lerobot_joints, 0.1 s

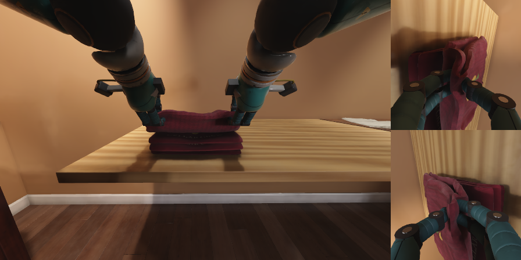R joints 121 60 -98 132 -144 84 111, 548 -108 115, 80 -1 -59, -59 0 -80, 3, tips 0 -14 146, 12 7 147, -12 6 147. L joints 124 59 -102 133 -144 82 115, 544 103 116, 81 -1 -59, 59 1 81, 3, tips 0 12 146, 12 -8 148, -12 -8 147. Torso joints 389. Base. Head 0 14. Camera 189 0 165, 97 0 -24, 0 -100 0
{"right_j1.pos": 121.1, "right_j2.pos": 59.8, "right_j3.pos": -97.8, "right_j4.pos": 132.1, "right_j5.pos": -144.0, "right_j6.pos": 83.6, "right_j7.pos": 111.2, "right_grip.pos": 2, "right_thumb_x.pos": 0.0, "right_thumb_y.pos": -13.7, "right_thumb_z.pos": 146.3, "right_index_x.pos": 11.5, "right_index_y.pos": 6.5, "right_index_z.pos": 147.2, "right_middle_x.pos": -11.5, "right_middle_y.pos": 6.1, "right_middle_z.pos": 147.4, "left_j1.pos": 124.5, "left_j2.pos": 59.4, "left_j3.pos": -101.6, "left_j4.pos": 133.0, "left_j5.pos": -144.3, "left_j6.pos": 81.6, "left_j7.pos": 114.6, "left_grip.pos": 3, "left_thumb_x.pos": 0.0, "left_thumb_y.pos": 12.5, "left_thumb_z.pos": 146.4, "left_index_x.pos": 11.5, "left_index_y.pos": -7.7, "left_index_z.pos": 147.8, "left_middle_x.pos": -11.5, "left_middle_y.pos": -8.3, "left_middle_z.pos": 147.2, "t1.pos": 389.4, "forward.pos": 0.0, "left.pos": 0.0, "turn_left.pos": 0.0, "pan.pos": 0.1, "tilt.pos": 13.9}

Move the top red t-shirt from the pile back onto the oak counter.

{"right_j1.pos": 123.6, "right_j2.pos": 61.5, "right_j3.pos": -95.3, "right_j4.pos": 130.8, "right_j5.pos": -137.7, "right_j6.pos": 81.8, "right_j7.pos": 107.3, "right_grip.pos": 0, "right_thumb_x.pos": 0.0, "right_thumb_y.pos": 16.8, "right_thumb_z.pos": 129.2, "right_index_x.pos": 11.5, "right_index_y.pos": -17.0, "right_index_z.pos": 134.7, "right_middle_x.pos": -11.5, "right_middle_y.pos": -17.0, "right_middle_z.pos": 134.6, "left_j1.pos": 127.2, "left_j2.pos": 60.9, "left_j3.pos": -99.2, "left_j4.pos": 131.7, "left_j5.pos": -137.7, "left_j6.pos": 79.9, "left_j7.pos": 110.3, "left_grip.pos": 0, "left_thumb_x.pos": 0.0, "left_thumb_y.pos": -18.0, "left_thumb_z.pos": 129.1, "left_index_x.pos": 11.5, "left_index_y.pos": 16.5, "left_index_z.pos": 134.4, "left_middle_x.pos": -11.5, "left_middle_y.pos": 15.5, "left_middle_z.pos": 134.9, "t1.pos": 389.1, "forward.pos": 0.0, "left.pos": 0.0, "turn_left.pos": 0.0, "pan.pos": 0.1, "tilt.pos": 13.8}
